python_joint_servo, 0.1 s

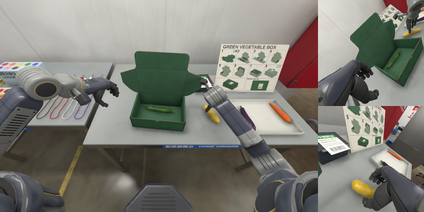R joints 48 48 -70 96 8 -103 95, 535 -304 55, 20 7 -98, 36 -93 0, 54, tips 15 12 124, 21 81 125, 4 82 125, -13 82 122, -27 84 109. L joints 72 74 -68 117 77 -70 8, 463 208 212, 15 -9 -98, -84 52 -17, 45, tips 15 -17 124, 21 -77 125, 4 -76 125, -13 -77 121, -28 -79 110. Torso joints 512. Base. Head 0 50. Camera 111 1 589, 64 0 -77, 0 -100 0
right.servo_j([0.836, 0.835, -1.225, 1.680, 0.133, -1.789, 1.660])
right.gripper.move(0.054)
right.move_thumb(0.015, 0.012, 0.124)
right.move_index(0.021, 0.081, 0.125)
right.move_middle(0.004, 0.082, 0.125)
right.move_ring(-0.013, 0.082, 0.122)
right.move_little(-0.027, 0.084, 0.109)
left.servo_j([1.250, 1.291, -1.186, 2.039, 1.352, -1.221, 0.145])
left.gripper.move(0.045)
left.move_thumb(0.015, -0.017, 0.124)
left.move_index(0.021, -0.077, 0.125)
left.move_middle(0.004, -0.076, 0.125)
left.move_ring(-0.013, -0.077, 0.121)
left.move_little(-0.028, -0.079, 0.110)
torso.move(0.512)
base.move(0.000, 0.000, 0.000)
head.move(0.001, 0.871)

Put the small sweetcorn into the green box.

right.servo_j([0.849, 0.795, -1.250, 1.655, 0.098, -1.740, 1.670])
left.gripper.move(0.044)
head.move(0.000, 0.869)
